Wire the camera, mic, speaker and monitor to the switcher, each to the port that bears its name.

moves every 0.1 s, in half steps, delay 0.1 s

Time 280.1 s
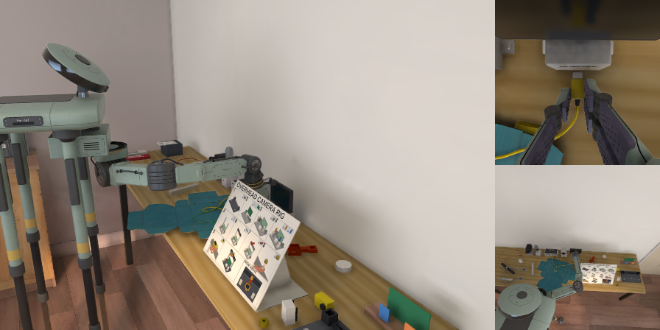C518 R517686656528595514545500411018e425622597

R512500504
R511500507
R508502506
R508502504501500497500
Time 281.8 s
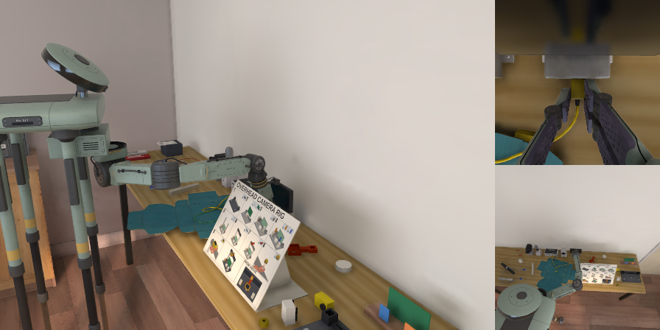C518 R520686657527595514545500411018e428622600

R501502502501500497500
R496500499
R496500499500500500500
hold
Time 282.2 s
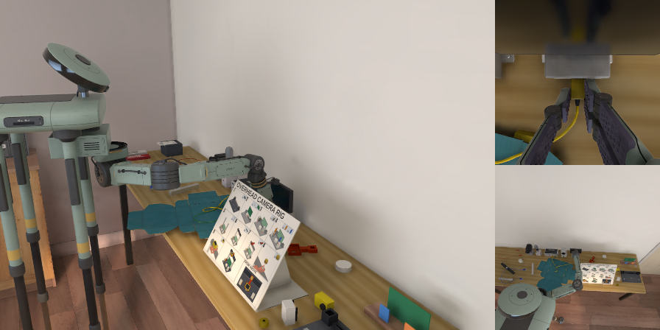C518 R520686657528595514545499411018e427622599

hold
R500500500500500500500
hold
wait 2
R499500498500500500511
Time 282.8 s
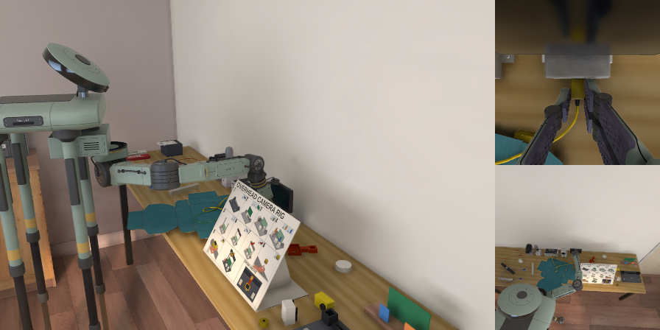C518 R520686657528595513545499411018e427622599

hold
hold
hold
hold
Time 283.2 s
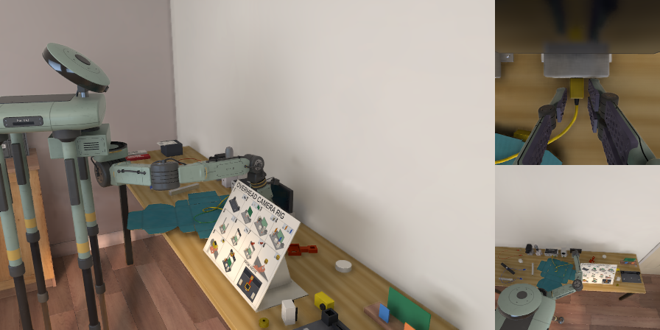C518 R520686657529595513545499411029e427622599

hold
R490484497501500502471
R481468494
R468448494
R456438501e469460483
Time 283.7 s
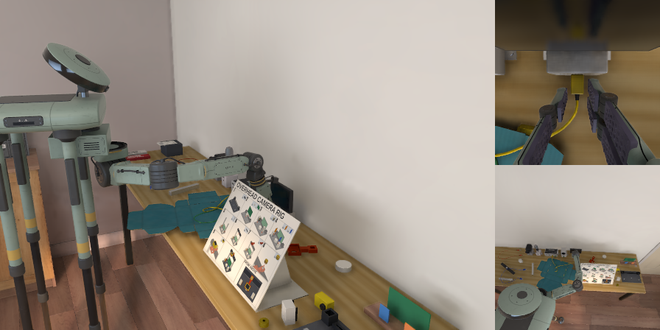C518 R518683656528595514545500411025e426621598

R441438514499504498500e460450482
R427442532501510496500e459464479
R419454546501518491500e462484475
R417466553502526489533e465484480
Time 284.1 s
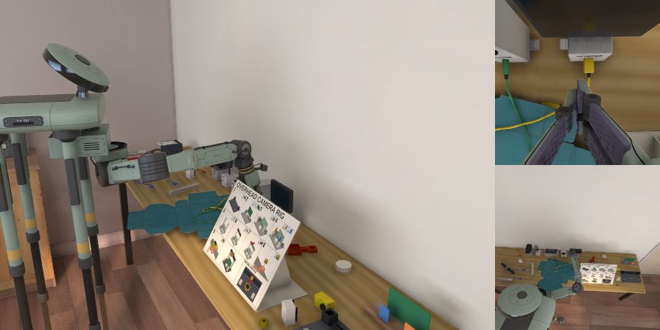C518 R506670659530594513542499409000e418612594

R418478556504530488500e481496488
R418482561506532487500e490492495
R423488559507534489500e506498504
R425494558507534489500e520502514
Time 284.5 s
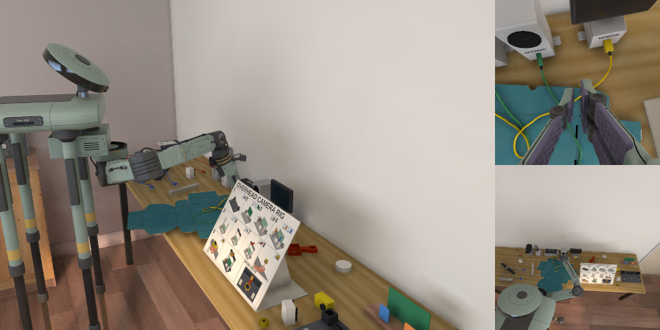C518 R488664671542591508522498402013e413610591

R428498559506534494500
R431498556505536496500e543490538
R433500556506536498500e556500550
R433504557504536501500
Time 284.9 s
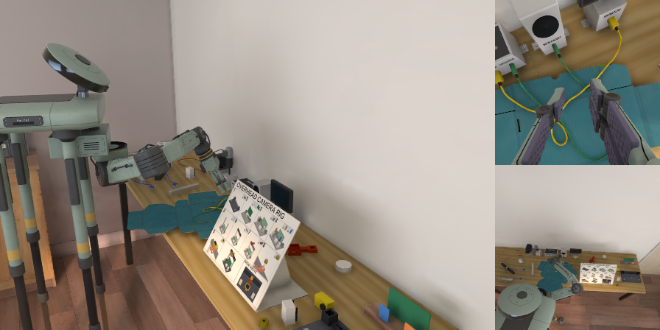C518 R472663683548588500496502400033e419608596

R435504557503538503500
R435506557503538503500
R435506557501538502500e563488594
R435508557499536503500e564500603
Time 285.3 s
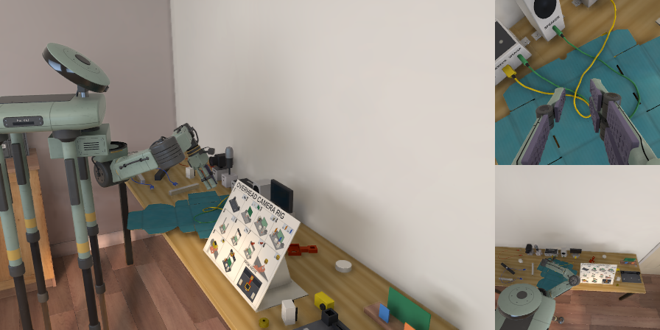C518 R458664695547588489470505405033e430604611

R438510558499536503500
R436510559497536503500
R431512563497536503500
R429516563496536501500
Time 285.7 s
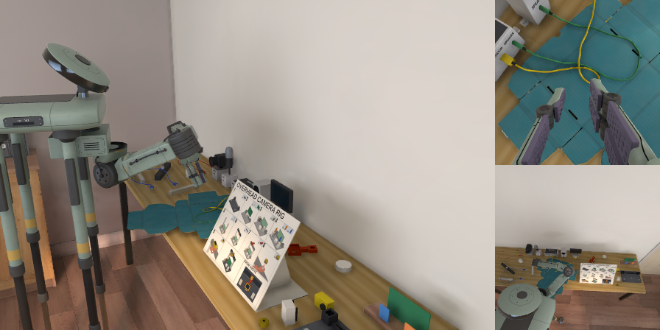C518 R444665707541588476445503416033e441601634

R428518566496536501500e513484627
R423520570496534499500e505488630
R424522567497532499500e497498624
R425526565497528499500
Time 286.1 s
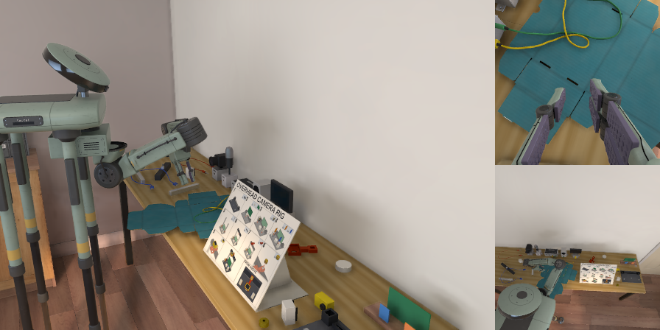C518 R429669720533587464426500433033e444598661

R436526554500518500500
R446528546500510500500
R463530532500506500500
R476530521
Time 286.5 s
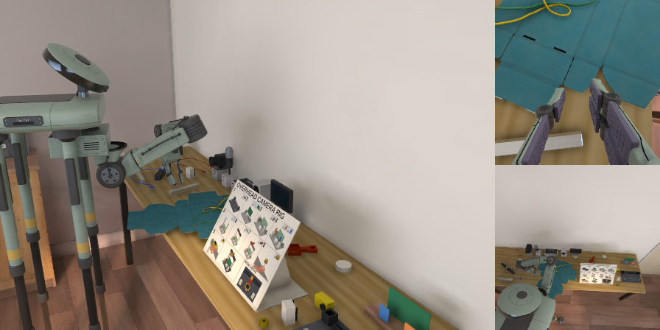C518 R414675732528586458417500445033e442601683

R489520510
hold
hold
hold
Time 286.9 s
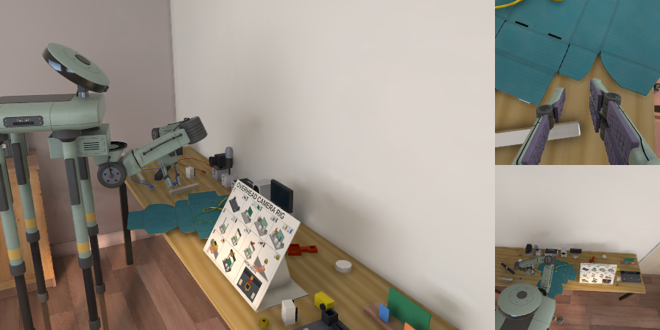C518 R411679735527586457416500446033e442604688

hold
B501504501
B502510502
B502517503
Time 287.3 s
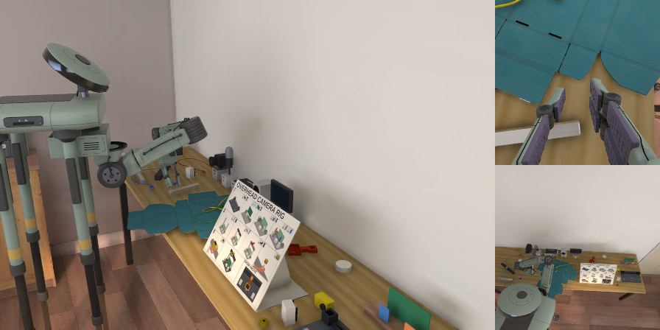C518 R411679736527586458416500446033e442604688

B502523504
B502529505
B503534506
B504538507
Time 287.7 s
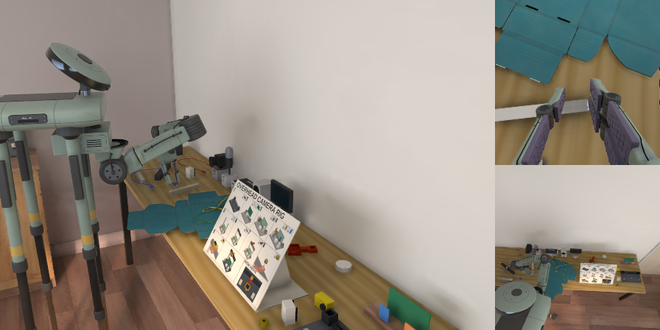C518 R409679748528586458417500444033e441604699

B504540508
B504541508
B504540507
B504539507
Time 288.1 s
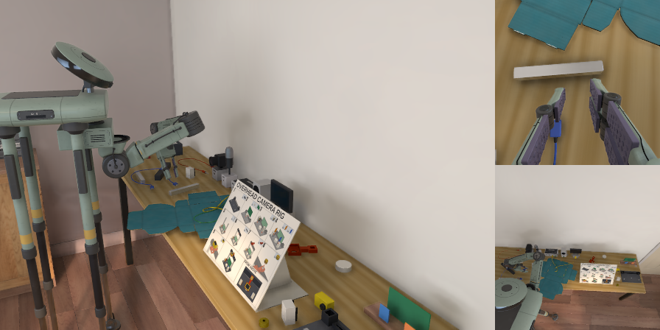C518 R404679767529586459418500443033e437604718

B503536506
B503533506
B503528505
B502522504
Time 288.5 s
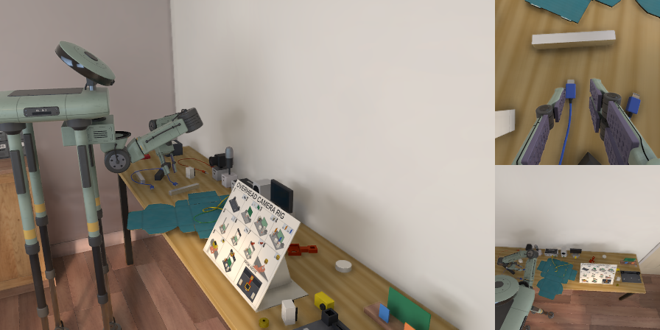C518 R400679784530586459419500441033e434604737

B501515503
B501508502
hold
hold
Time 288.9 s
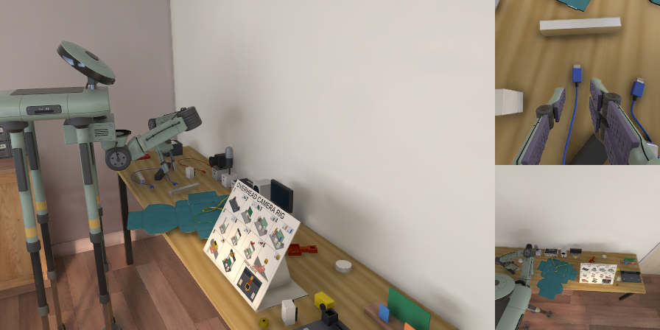C518 R398679791530586459420500440033e432604745

hold
hold
hold
R507510491500500500497
R513520483
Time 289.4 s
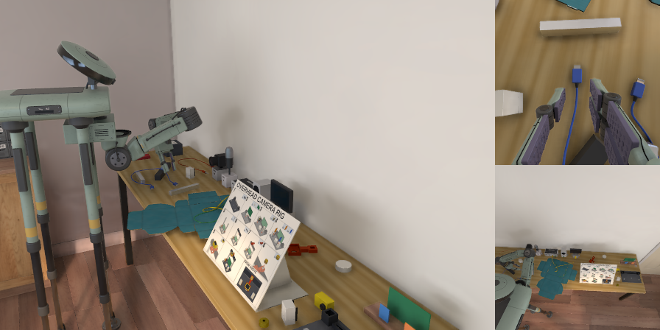C518 R398679790530586459420500440033e432604745

R519532476500502500500
R520540474
R515542478
R510540486
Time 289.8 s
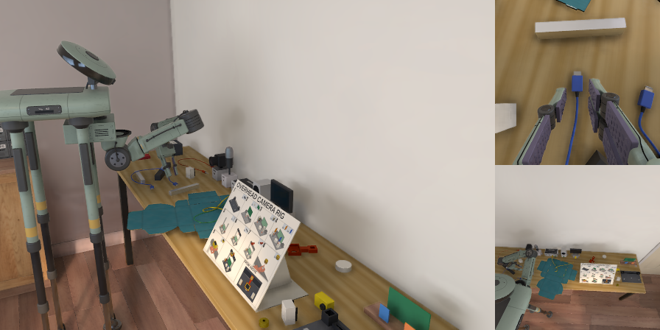C518 R402685786530586459419500441030e435607741

R506530494e506510498
R504520499e504506499
R500508500e502502499
R498504501500502500500
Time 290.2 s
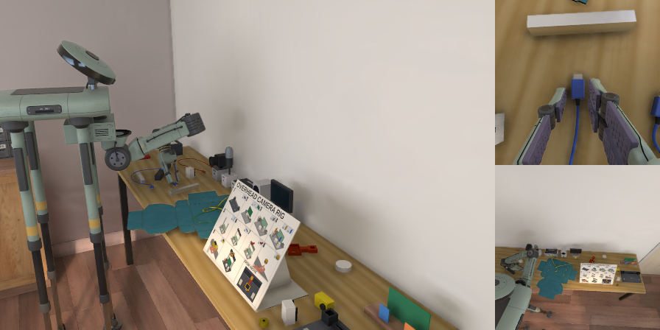C518 R403692784530586459419500441030e436610740

hold
hold
R500500500503500501470
hold
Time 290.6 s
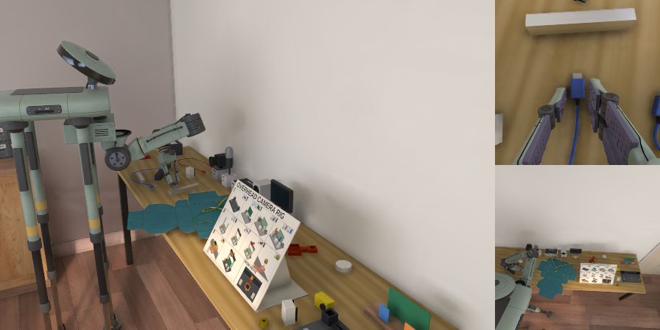C518 R403692784529586459419500442030e436610741

R500500500500500500500
hold
hold
hold
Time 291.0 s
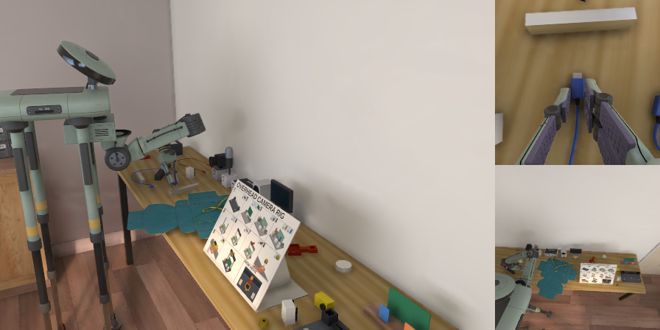C518 R403692784529587459419500442019e436610740

hold
hold
hold
hold
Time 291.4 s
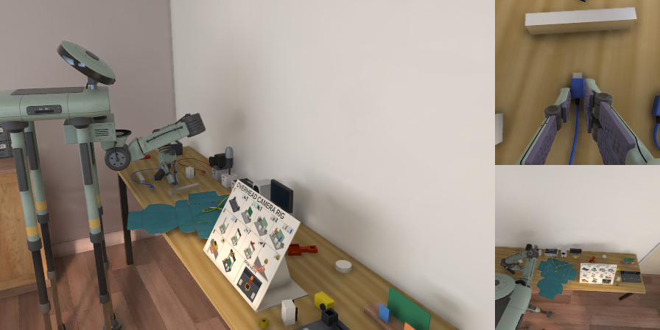C518 R403692784529587459419500442018e436610740

hold
hold
R499500498
hold
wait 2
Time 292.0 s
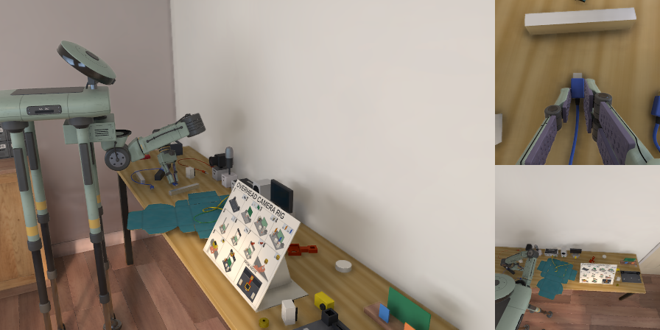C518 R403692784529587459419500442017e436610740

R498484501
R497462503500498500500
R496440506500486500500e487464494
R497430503497472499500e485454488
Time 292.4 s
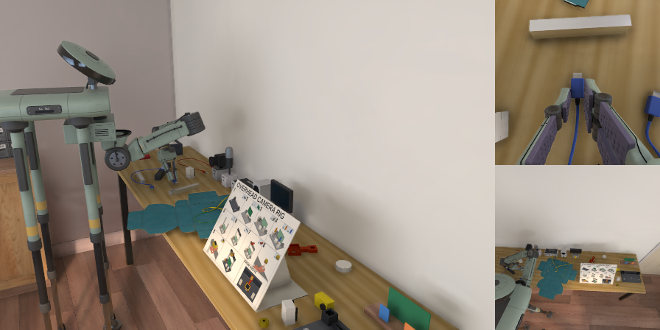C518 R403687784530587460420500440017e436608739

R514448480497454497500e496464463
R538474457497438497500e507480430
R558496454497430497500e514492408
R565506468497430497500e513502404
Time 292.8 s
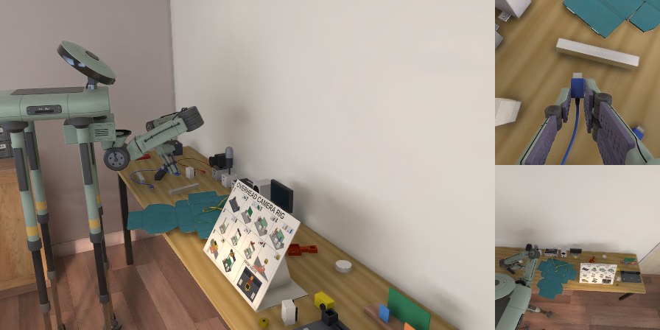C518 R408677779544586473447500415017e435601731

R569506491499430496500e508506404
R567498508499432496500e507512404
R566492524500430494500e512542407
R562492538500430494500e510550414
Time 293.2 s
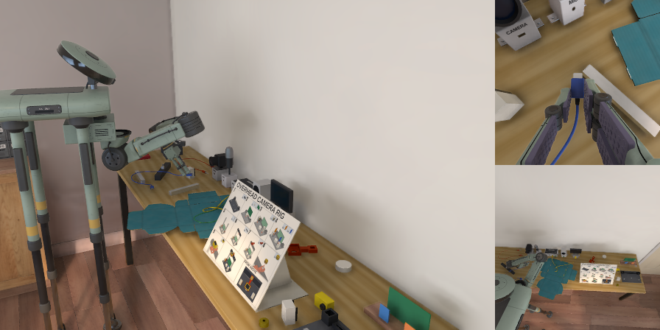C518 R422678778554584497496499400017e438602710

R556500550501436496500e504538433
R550510557501444497500
R543526549501462497500
R535536534502478499500
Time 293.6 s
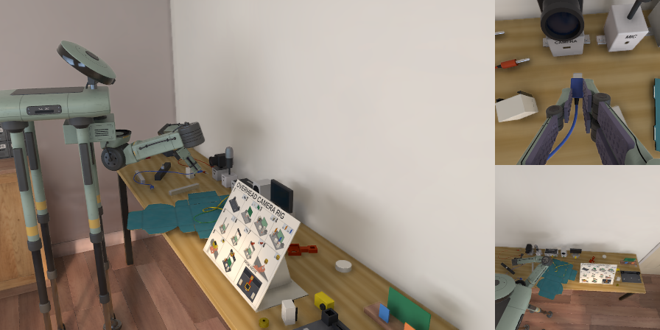C518 R433679788553582521539499408000e439611696

R527532522502490499500
R517518511
hold
hold
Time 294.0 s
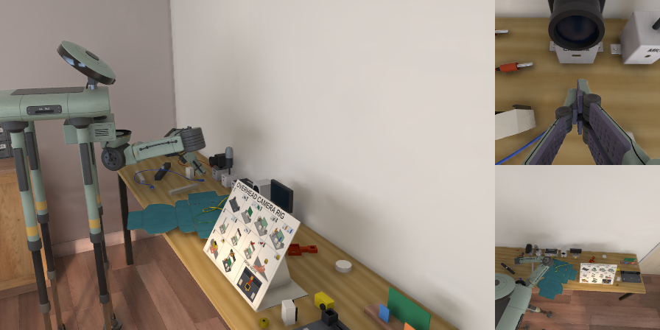C518 R438684792552582525545499411000e441616695

R498500501500500500533
R494498502500506500500
R488496502499512503500
R482496504499518503500
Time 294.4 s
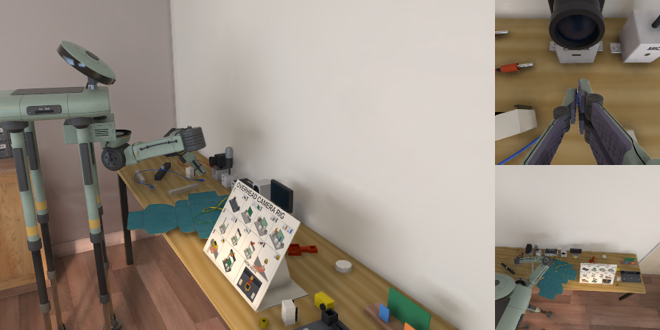C518 R437683792552582524542499409005e441615696

R479496505499524504500
R479494505498528505500
R479494505498532505500
R479494505499532504500
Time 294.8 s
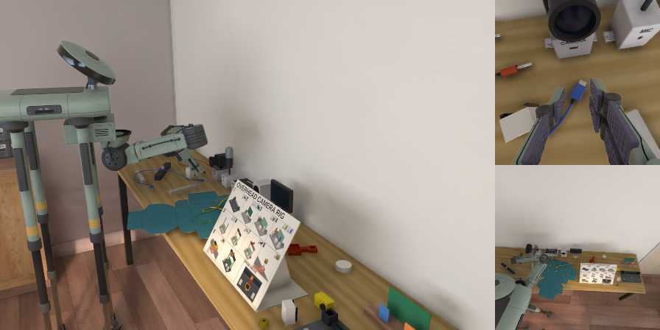C518 R433682793553584513525499403033e442615705

R480496505500530506500
R480496505500528506500
R482496504499522504500
R482496504499516503500
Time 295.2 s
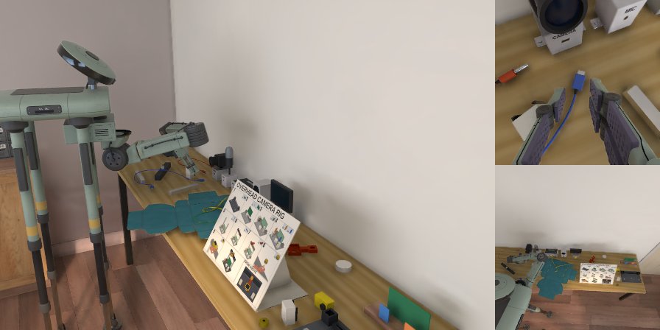C518 R429681794551586502504500400033e442615715

R484496503499510503500
R490498501500506500500
hold
R500500500500500500500
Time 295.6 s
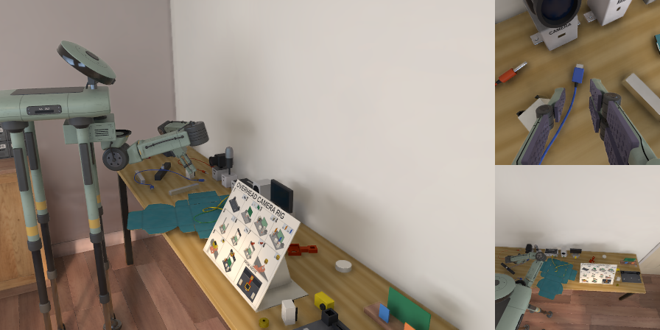C518 R426681795550586498497500400033e442615719

hold
R503500501500500500497
R511506500500502500500
R523516500500506500500e501502496
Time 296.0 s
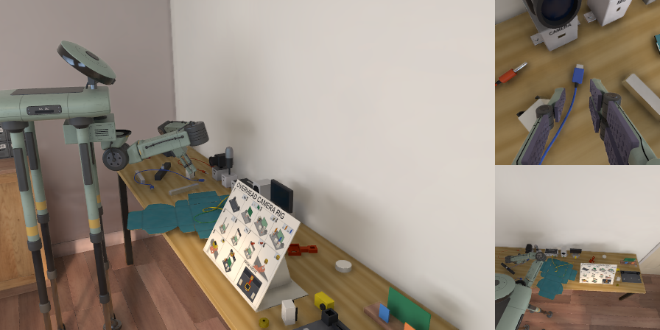C518 R427681795550586498497500400032e442615719

R532526499500510500500
R532534499500514500500
R523536500500512500500
R515534499500508500500
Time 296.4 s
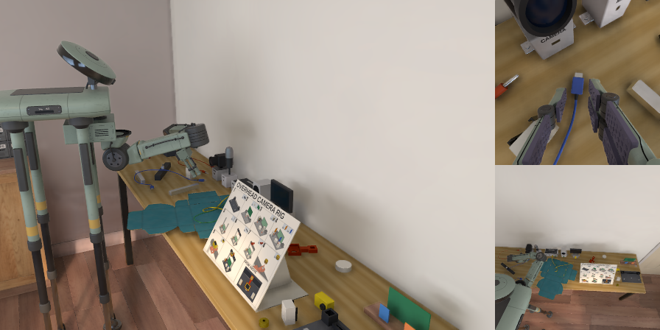C518 R433687795550587494489500401030e443617719

R508526499
R504518499
R500510500
hold
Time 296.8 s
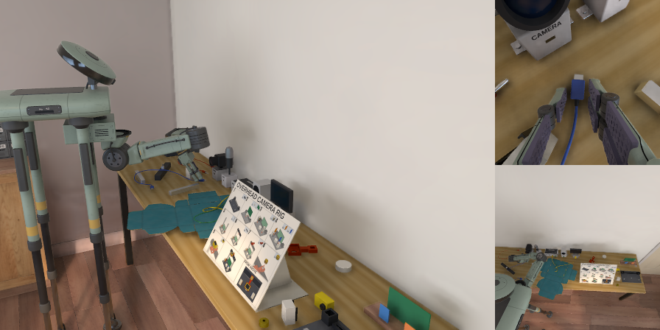C518 R434692795550587493487499401030e443621720

hold
R500500500500500500470
hold
hold
hold
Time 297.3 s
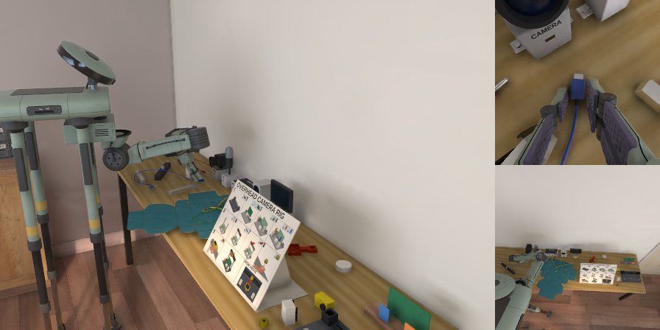C518 R434692795550587493487499401022e443621720

hold
hold
hold
hold
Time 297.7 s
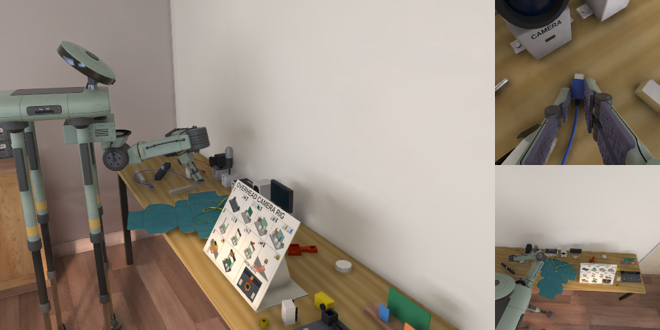C518 R434692795550587493487500401018e443621720

hold
hold
R500492500500498500500
R500486500500492500500
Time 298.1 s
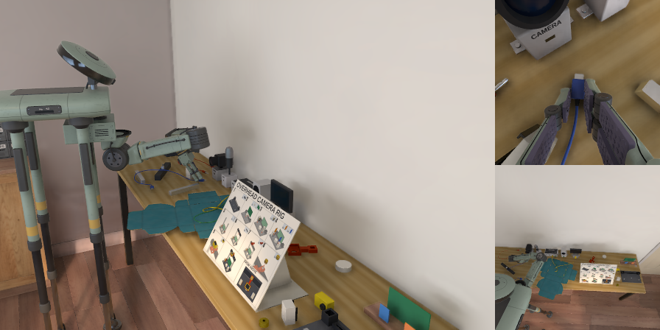C518 R434692795550587493487500401018e443621720

R501482497499484498500
R501484497499478498500
R503486497501472496500
R505486496501468496500e495478462
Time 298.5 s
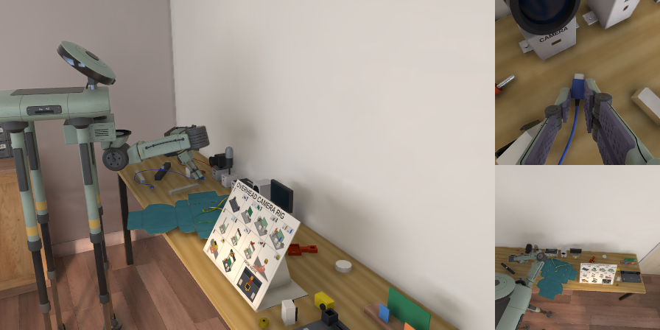C518 R434689795551586498497499400018e443619717

R504486494501466496500e494480458
R504486494501468496500
R507488495501468496500
R507488495501466496500
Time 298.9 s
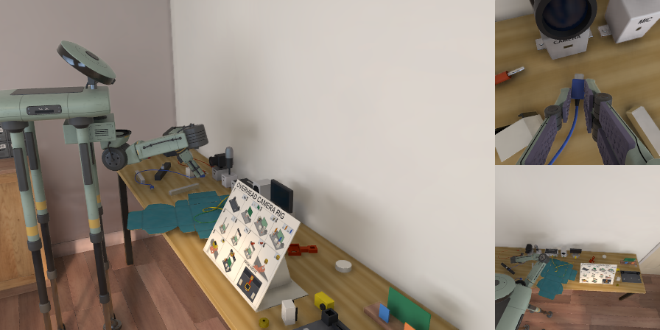C518 R435686794553584511521499402018e442615708

R506490494501468497500
R506492494501474497500
R509496497501478497500
R511502500501480497500
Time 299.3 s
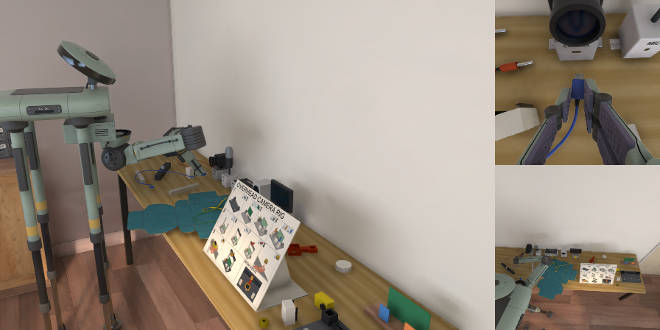C518 R437684792551583523542499409018e441615697

R511506502500488500500
R512506504500494500500
hold
R503502501
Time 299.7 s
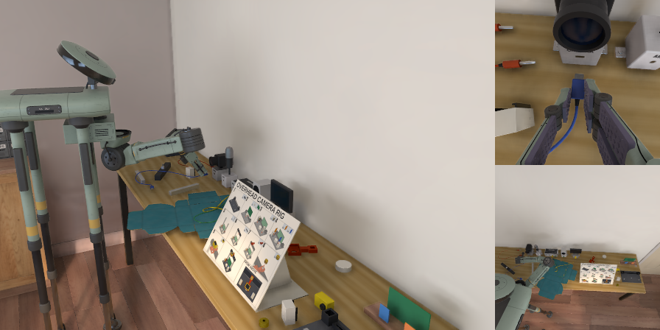C518 R439684793549582528551499414018e440616693

hold
hold
R508502506499498503500
R517502511496498508500
R524502513495498510500
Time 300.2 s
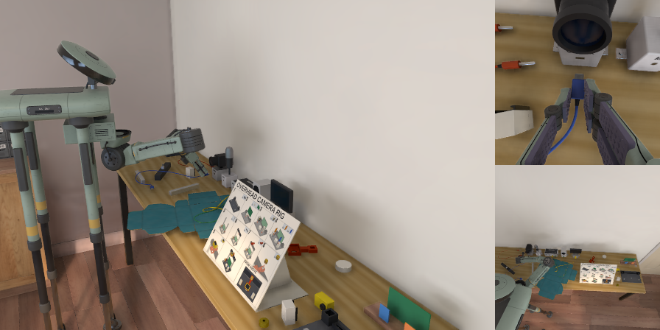C518 R440685793549583528552499414018e440616693

R526502512495500510500
R520502510
R515502507
R513500506500500500500
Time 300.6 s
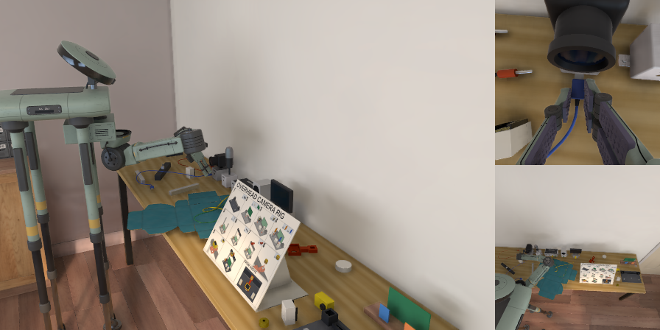C518 R445685796543586526552500414018e441617694

R513500506
R511500507
R510500505501500497500e499496504
R510500505e499494503
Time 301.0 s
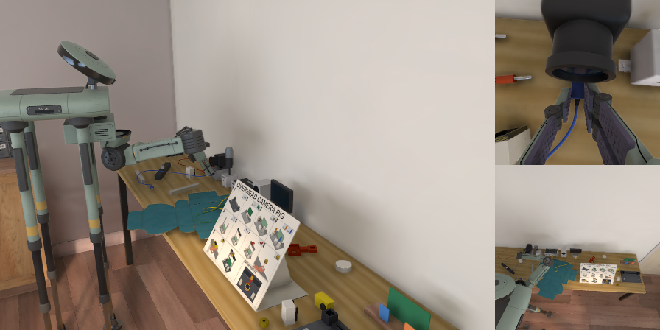C518 R447685797543587525552499414018e441618695

R508500504
hold
hold
R510500505503500497500
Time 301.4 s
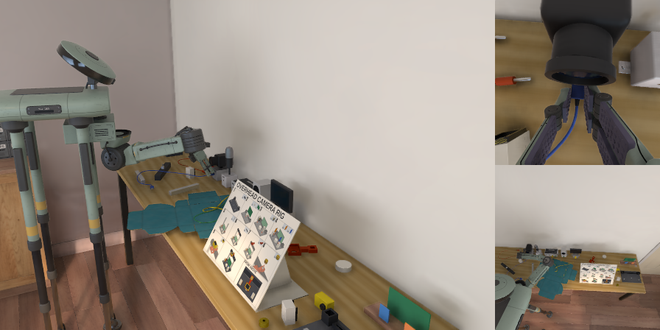C518 R448685797543587525552499415018e441617695

R513502506504500494500
R515502507504500492500
R518502509504500492500
R521502512504500492500
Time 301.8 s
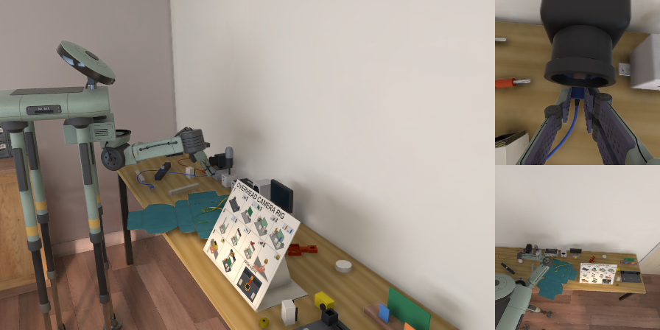C518 R448685798545585526552499415018e441617695

R526504512504500492500
hold
R526504512506500492500
hold
hold
